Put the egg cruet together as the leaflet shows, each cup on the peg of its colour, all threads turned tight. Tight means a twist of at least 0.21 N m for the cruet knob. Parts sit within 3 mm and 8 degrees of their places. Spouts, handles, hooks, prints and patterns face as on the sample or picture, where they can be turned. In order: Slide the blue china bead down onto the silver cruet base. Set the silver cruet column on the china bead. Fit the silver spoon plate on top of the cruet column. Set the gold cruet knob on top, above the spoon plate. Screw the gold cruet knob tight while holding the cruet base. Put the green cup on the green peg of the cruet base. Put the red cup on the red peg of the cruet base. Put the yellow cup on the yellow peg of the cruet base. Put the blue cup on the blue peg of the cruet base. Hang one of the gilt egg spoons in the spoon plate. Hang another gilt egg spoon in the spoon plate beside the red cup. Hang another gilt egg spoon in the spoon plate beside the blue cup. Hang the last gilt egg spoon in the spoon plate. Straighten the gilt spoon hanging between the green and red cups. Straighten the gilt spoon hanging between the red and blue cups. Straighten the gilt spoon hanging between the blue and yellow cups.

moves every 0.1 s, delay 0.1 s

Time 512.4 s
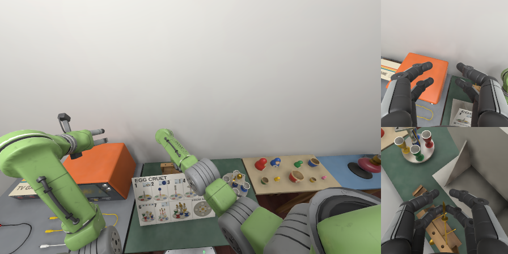C544 R496679347544586474447502415018t518483647i518517646m482507646r482492646e512609301 L404598336477564573595500530046t518531646i518468646m482469647r482531646e440623254

R548489508519521507500
R554488507521527509500
R555488507520532511500
R553489507518535512500
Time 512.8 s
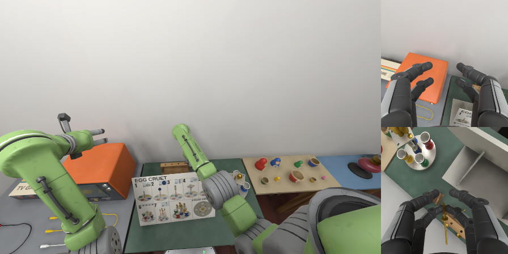C544 R513674352529594485424514437018t518483647i518517646m482507646r482492646e529616291 L404598336477564573595500530046t518531646i518468646m482469647r482531646e440623254

R550490507515537513500
R548491507513538515500
R546492507511538517500
R545493507509538518500
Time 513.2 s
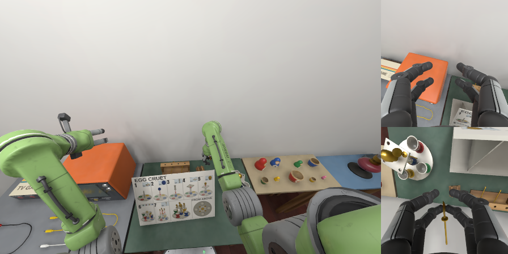C544 R534670356505600499401505488018t518483647i518517646m482507646r482492646e543619281 L404598336477564573595500530046t518531646i518468646m482469647r482531646e439623254

R544493506507537519500
R544494506505536520500e519504491
R543494505505535522500e518504492
R542495504504534523500e517503491
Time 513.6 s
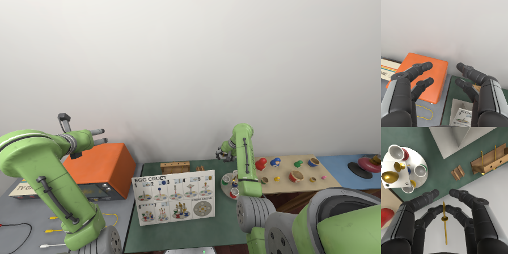C544 R552667359480597514412476541018t518483647i518517646m482507646r482492646e552620275 L404598336477564573595500530046t518531646i518468646m482469647r482531646e439623254

R540495501504532525500e516502491
R537496498504530526500
R535495495504528528500
R532495493503526530500
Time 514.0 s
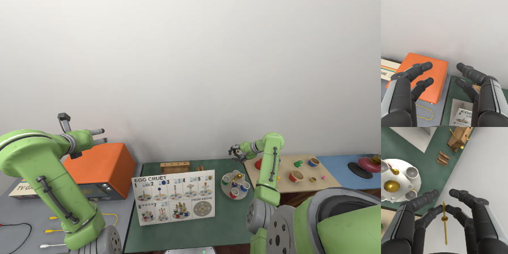C544 R568665361458584534454447572018t518483647i518517646m482507646r482492646e559621271 L404598336477564573595500530046t518531646i518468646m482469647r482531646e439623254

R529496489502524531500
R526496486501521532500
R522496483501518534500
R518495480500515536500
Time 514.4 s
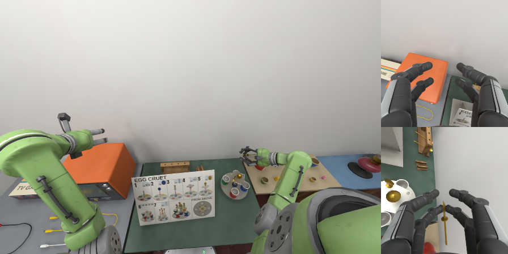C544 R580662358441559555509437577018t518483647i518517646m482507646r482492646e564622268 L404598336477564573595500530046t518531646i518468646m482469647r482531646e439623254

R513495476499511537500
R508494473497508538500
R501493468495505538500e507503493
R494492463494503537500e499509489
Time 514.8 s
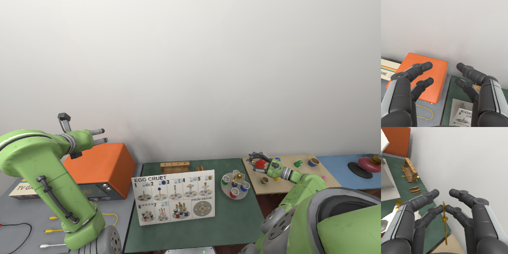C544 R586659348429524566553457573018t518483647i518517646m482507646r482492646e569622265 L404598336477564573595500530046t518531646i518468646m482469647r482531646e439623254

R486493461494500533500e491509487
R481493463495498527500e486507487
R482498472497497517500e487506490
R487504482498497509500
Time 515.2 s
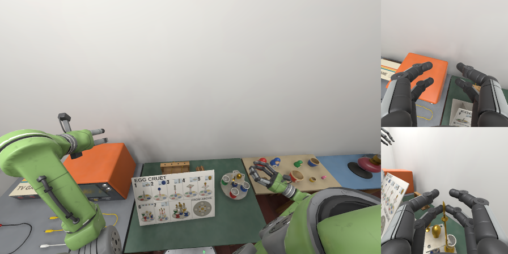C544 R582656333427495568568493573018t518483647i518517646m482507646r482492646e566625260 L404598336477564573595500530046t518531646i518468646m482469647r482531646e439623254

R493506491499498504500
R497505497
R499503499
hold
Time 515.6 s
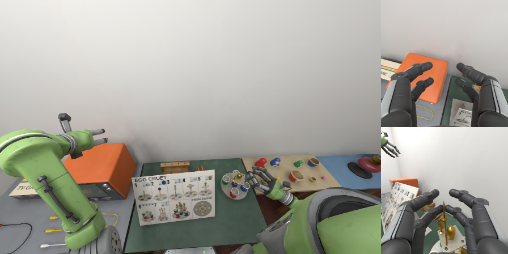C544 R579657328426490566567501575018t518483647i518517646m482507646r482492646e564627258 L404598336477564573595500530046t518531646i518468646m482469647r482531646e439623255

hold
hold
hold
hold
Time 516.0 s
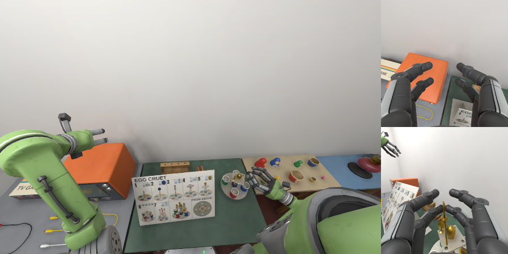C544 R579658328426490566566500575018t518483647i518517646m482507646r482492646e565627258 L404598336477564573595500530046t518531646i518468646m482469647r482531646e439623255

R499500499
R498500499
hold
hold
hold
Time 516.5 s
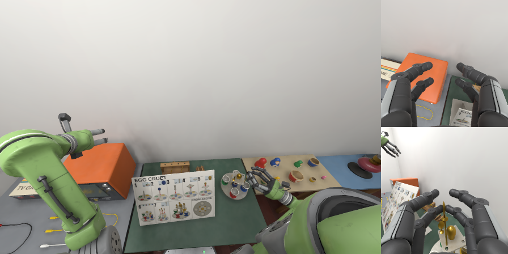C544 R578658328426490566566500575018t518483647i518517646m482507646r482492646e564627258 L404598336477564573595500530046t518531646i518468646m482469647r482531646e439623254

R501504499501500502500
R501508500501500504500
R502510501500500505500
R501510501e505508502
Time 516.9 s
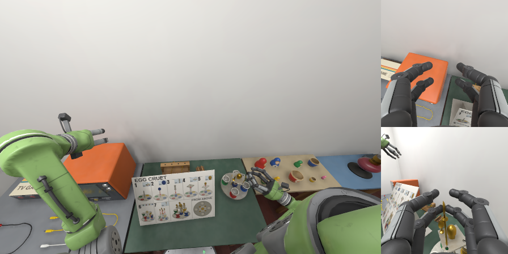C544 R579660329426486566566502575018t518483647i518517646m482507646r482492646e566628259 L404598336477564573595500530046t518531646i518468646m482469647r482531646e439623255

R501509500500500501500
R500507499
hold
R499501498
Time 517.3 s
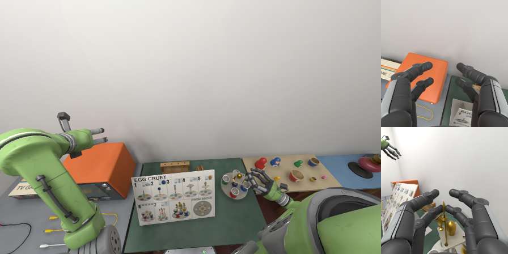C544 R579663329426485566566504575018t518483647i518517646m482507646r482492646e567629260 L404598336477564573595500530046t518531646i518468646m482469647r482531646e439622255

hold
hold
R500510499
R500522499
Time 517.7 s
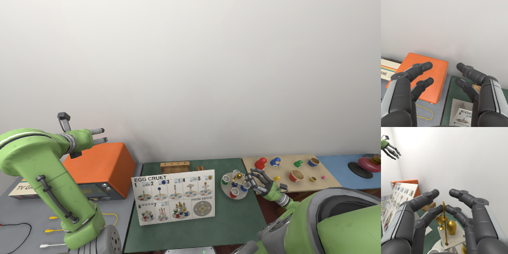C544 R579663329426485566566504575018t518483647i518517646m482507646r482492646e568630260 L404598336477564573595500530046t518531646i518468646m482469647r482531646e439622255

R500529499
R501530500500501500500
R501526500
R500519499
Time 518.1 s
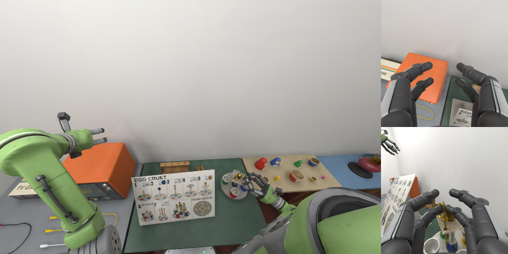C544 R579676329427484566566504575018t518483647i518517646m482507646r482492646e572634262 L404598336477564573595500530046t518531646i518468646m482469647r482531646e439622255

R499511498
R499506498499500500500
hold
R500500499
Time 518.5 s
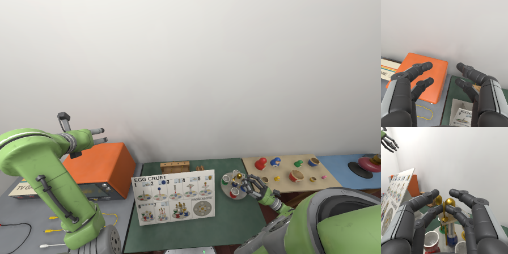C544 R579681329427485566566505575018t518483647i518517646m482507646r482492646e575636264 L404598336477564573595500530046t518531646i518468646m482469647r482531646e439622255

hold
hold
R500500499
R500501499
hold
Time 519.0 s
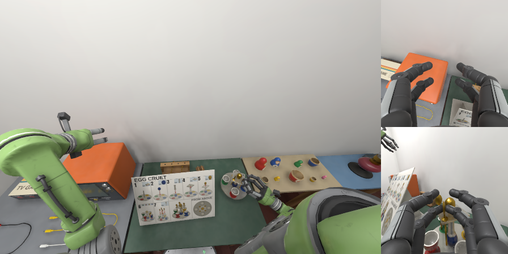C544 R579681329427485566566504575018t518483647i518517646m482507646r482492646e575637264 L404598336477564573595500530046t518531646i518468646m482469647r482531646e439622255

R499501499
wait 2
Rm500497499r500503498
Rm500499500r500501500
Ri500501500m500501500r500499500
R499498499t500498500i500502500
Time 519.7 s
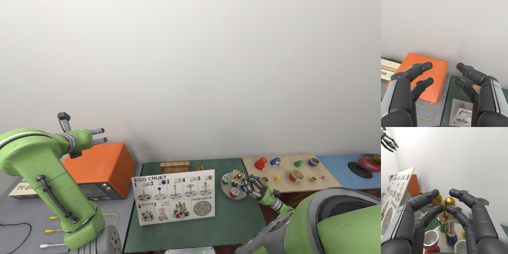C544 R579681329427485566566504575018t518483647i518517646m482508646r482491647e575637264 L404598336477564573595500530046t518531646i518468646m482469647r482531646e439622255

R499487499t500497500i500503500m500501500r500499500e486504493 Le500499500
R499475499t500499500i500501500
R497469502501500498500t500501500i500499500m500501500
R494468509501500496500i500497500
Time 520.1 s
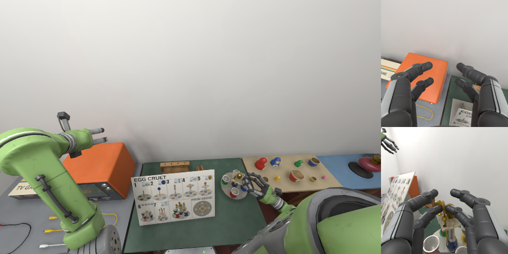C544 R579674329427486566567504575022t518481647i518519646m482509646r482490647e571637261 L404597336477564573595500530046t518531646i518468646m482469647r482531646e439622255

R486474524502500489500i500498500
R479481539504500481500t500501500m500503500r500497500
R472487548505499473500m500506500r500494500
R467490550506497467500m500506500r500494500
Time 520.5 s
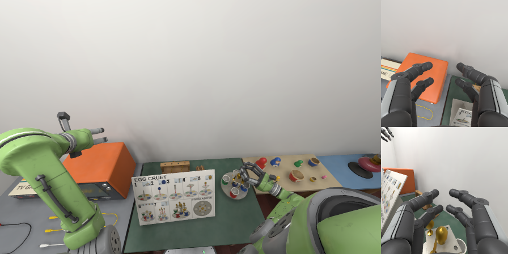C544 R572665342425499566565488575019t518482647i518517646m482511646r482489647e563634260 L404597336477564573595500530046t518531646i518468646m482469647r482531646e439622255

R463494547507494463500
R460498542507492461500
R458502536507489461500
R456505528506486462500m500501500
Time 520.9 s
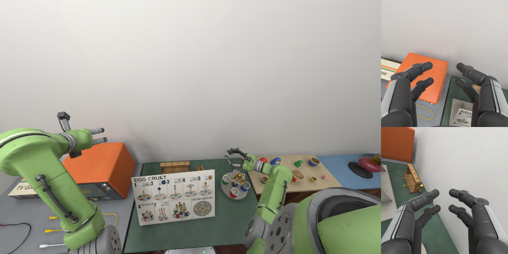C544 R556664361427534559540451577018t518483647i518517646m482516646r482484647e557633262 L404597336477564573595500530046t518531646i518468646m482469647r482531646e439622255

R455506520505483463500
R453507513504481464500
R454508506503478466500
R456510499501476467500
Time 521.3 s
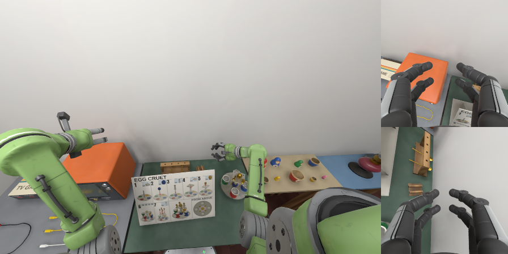C544 R537668369440566545489438577018t518483647i518517646m482517646r482483647e553632266 L404597336477564573595500530046t518531646i518468646m482469647r482531646e439622254

R458514493499474469500
R459516489498472471500
R460519487496470473500
R460522485494469475500
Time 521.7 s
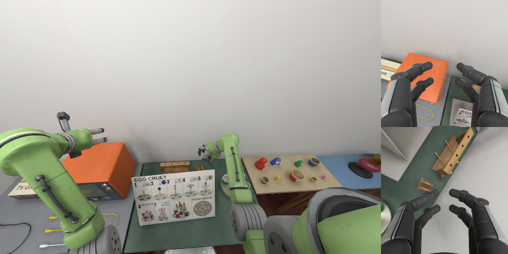C544 R520675366462589524436456562018t518483647i518517646m482517646r482483647e548630273 L404597336477564573595500530046t518531646i518468646m482469647r482531646e439622254

R459525485491469477500
R457527484489468479500
R456529484488469482500
R456530484488472485500
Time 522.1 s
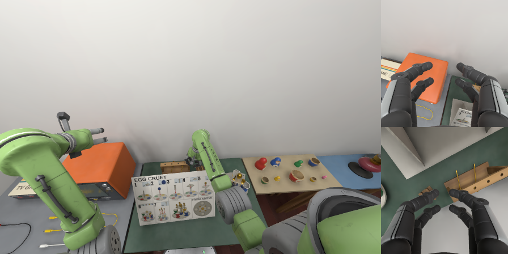C544 R503687359488599499404489527018t518483647i518517646m482517646r482483647e537627285 L404597336477564573595500530046t518531646i518468646m482469647r482531646e439622254

R460527484489477488500
R467523485491482492500
R476517489494488496500
R485511492496493498500
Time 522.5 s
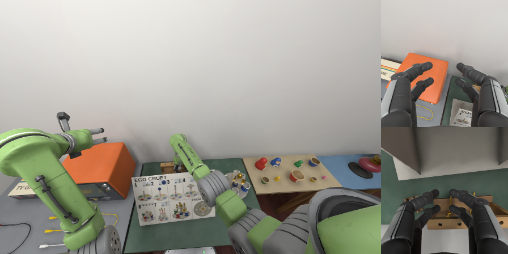C544 R488698352508598482400507496018t518483647i518517646m482517646r482483647e523622296 L404597336477564573595500530046t518531646i518468646m482469647r482531646e440622254

R491506495498496499500
R496503497
hold
hold
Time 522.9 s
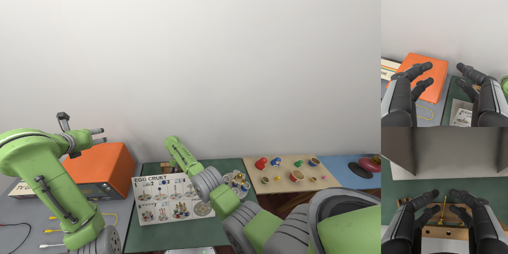C544 R484701350511597480401509491018t518483647i518517646m482517646r482483647e517620299 L404597336477564573595500530046t518531646i518468646m482469647r482531646e440622254

hold
hold
R501500499
R502500499
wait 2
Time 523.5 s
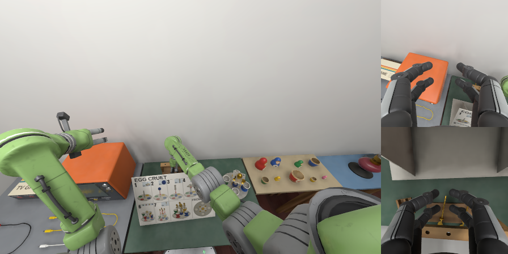C544 R484701350510597480401509491018t518483647i518517646m482517646r482483647e518621299 L404597336477564573595500530046t518531646i518468646m482469647r482531646e440622254

hold
R502508499
R502516499
R502521499
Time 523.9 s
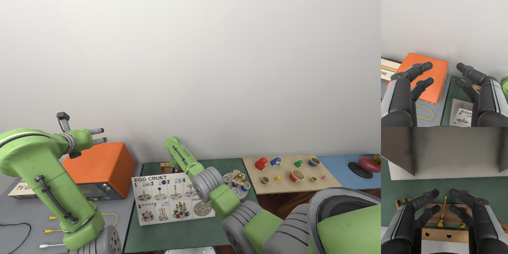C544 R485704350511597480401509491018t518483647i518517646m482517646r482483647e518621300 L404597336477564573595500530046t518531646i518468646m482469647r482531646e440622254

R502521500
R502522500
R502521500
R502517499
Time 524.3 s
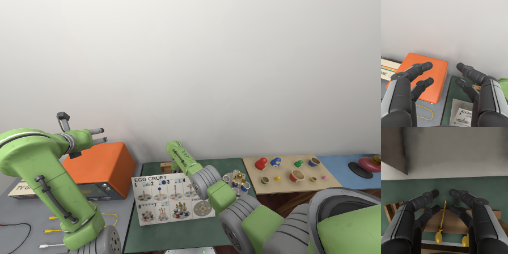C544 R485713351511597480401509491018t518483647i518517646m482517646r482483647e516623302 L404597336477564573595500530046t518531646i518468646m482469647r482531646e440622254

R502513499
R501508499
R501505499
R502502498500499500500
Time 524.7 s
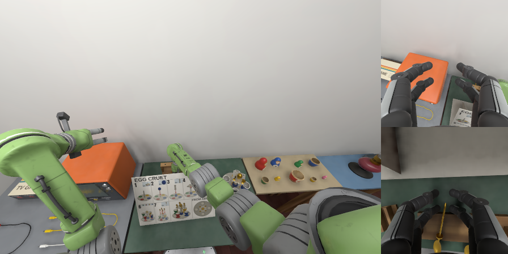C544 R485718351510597480401509491018t518483647i518517646m482516646r482483647e515623304 L404597336477564573595500530046t518531646i518468646m482469647r482531646e440622254

Rm500502502
hold
R502502498
Rm500503502
Rm500504502
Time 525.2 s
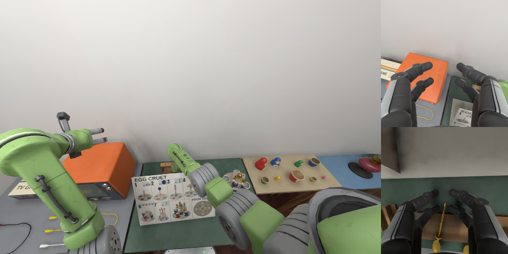C544 R485718351510598480401508490018t518483647i518517646m482515645r482483647e515623305 L404597336477564573595500530046t518531646i518468646m482469647r482531646e440622254

Rm500500501r500508500
Rm500492500r500510498
Rr500511498
Rr500507498
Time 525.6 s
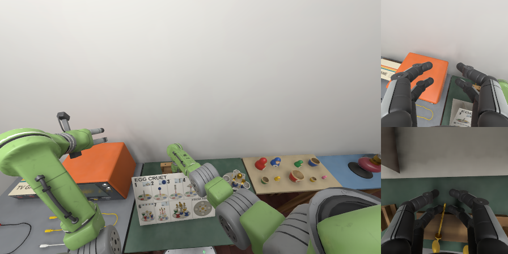C544 R485718351510598481401508490018t518483647i518517646m482511645r482490646e515623305 L404597336477564573595500530046t518531646i518468646m482469647r482531646e440622255

R503501498r500507498
Rm500497500r500510496
Rr500513494
Rr500514493
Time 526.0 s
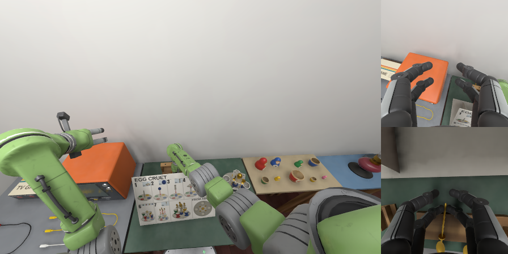C544 R485718351510598481401508490018t518483647i518517646m482510646r482493646e515622305 L404597336477564573595500530046t518531646i518468646m482469647r482531646e440622255

hold
Rm500497500r500513493
Rr500513493
hold
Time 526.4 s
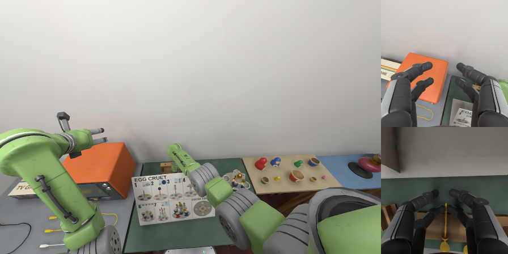C544 R485718351510598481401508490018t518483647i518517646m482511646r482495644e515622305 L404597336477564573595500530046t518531646i518468646m482469647r482531646e440622255

hold
hold
R501496497m500497500
R501491495
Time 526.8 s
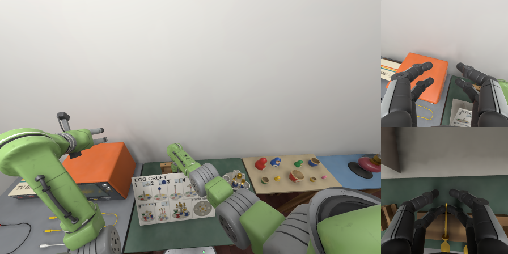C544 R485718351510598481401509490018t518483647i518517646m482511646r482496644e515622305 L404597336477564573595500530046t518531646i518468646m482469647r482531646e440622255

R501490494r500510495
R501491494r500499501
R502494495r500495503
R501496496r500494503
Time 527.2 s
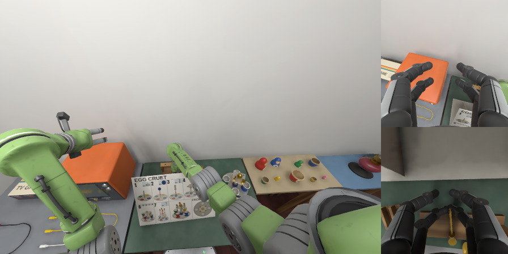C544 R485715349511597480401509490018t518483647i518517646m482513648r482501642e516624301 L404597336477564573595500530046t518531646i518468646m482469647r482531646e440622254

Rm500496498
hold
hold
hold
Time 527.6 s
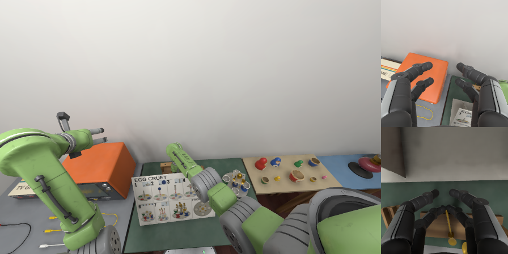C544 R485714349511597480401509490018t518483647i518517646m482509646r482496644e517624300 L404597336477564573595500530046t518531646i518468646m482469647r482531646e440622254

R500503501500499501500
R498506503501497501500
R497506503501496501500
R498505502500496501500
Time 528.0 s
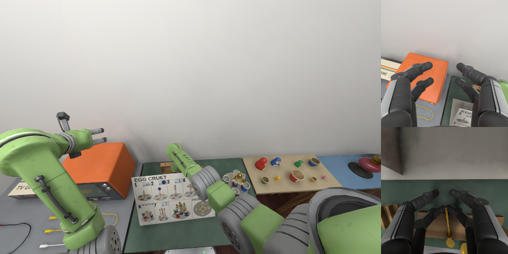C544 R484716350510598481401508487018t518483647i518517646m482509646r482496644e516624302 L404597336477564573595500530046t518531646i518468646m482469647r482531646e440622254

R499504501
R500502501500499501500
hold
R501500499
